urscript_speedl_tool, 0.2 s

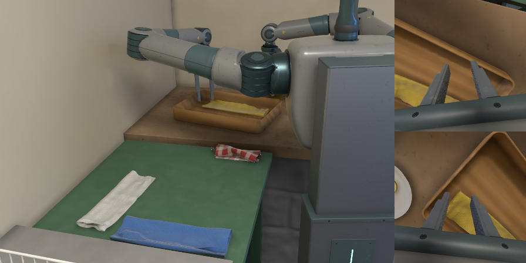R 279 547 1676, -4 100 -1, -100 -4 -9, 44. L 13 546 1645, 4 100 0, -100 4 -9, 44. Base. Camera 694, -2 39 92, 100 4 0

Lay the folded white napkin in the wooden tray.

speedl(in_tool([0.000, 0.000, 0.000, 0.00, 0.00, 0.00]), a=5) # right
rq_move(168) # right
speedl(in_tool([0.000, 0.000, 0.000, 0.00, 0.00, 0.00]), a=5) # left
rq_move(167) # left
set_base([0.000, 0.000, 0.50])
